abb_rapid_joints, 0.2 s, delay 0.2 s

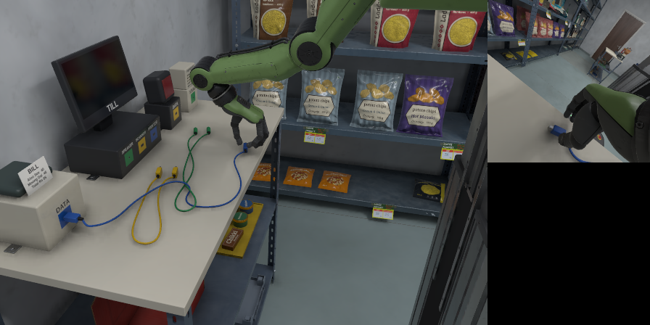R joints 25 14 50 -111 164, 396 -343 34, 0 -6 -100, -99 -12 0, 30, tips 14 20 124, 21 65 125, 4 65 125, -11 48 117. Torso joints 869. Base. Camera 160 647 539, 22 -84 -49, -97 -25 0
MoveAbsJ [24.7,14.3,49.7,-110.6,163.8], vmax, fine, tool0;
g_MoveTo 30.0;
Set_thumb [14.2,19.8,124.3];
Set_index [21.5,65.0,125.0];
Set_middle [3.9,64.6,125.2];
Set_ring [-11.4,47.6,116.6];
Set_torso [869.5];
Set_base [0.0,0.0,0.0];

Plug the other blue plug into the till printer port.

MoveAbsJ [25.5,16.7,45.1,-104.2,156.4], vmax, fine, tool0;
g_MoveTo 30.1;
Set_thumb [13.9,20.2,124.3];
Set_index [21.4,64.9,125.0];
Set_middle [4.4,64.8,125.2];
